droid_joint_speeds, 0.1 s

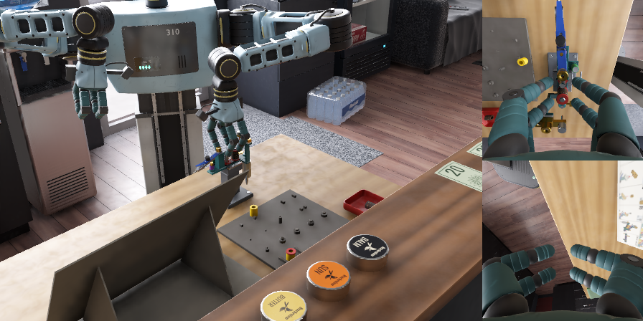R joints 117 41 -96 108 -75 105 -130, 429 -172 1120, 5 -20 -98, 96 26 0, 18, tips 19 -17 109, 19 17 109, -19 17 109, -19 -17 109. L joints 102 53 -102 133 -87 83 -68, 345 149 975, 0 0 -100, -83 -56 0, 26, tips 19 21 131, 19 -21 131, -19 -21 131, -19 22 131. Torso joints 712. Base. Camera 1593 21 1639, -86 11 -49, 14 99 -3

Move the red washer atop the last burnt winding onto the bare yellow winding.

[0.00, -0.01, 0.00, 0.00, 0.00, 0.00, 0.00, 0.84, 0.000, 0.000, 0.000, 0.000, 0.000, 0.000, 0.000, 0.000, 0.000, 0.000, 0.000, 0.000, 0.00, -0.01, -0.04, 0.01, -0.02, -0.03, 0.02, 0.87, 0.000, 0.000, 0.000, 0.000, 0.000, 0.000, 0.000, 0.000, 0.000, 0.000, 0.000, 0.000, -0.001, 0.000, 0.000, 0.00]
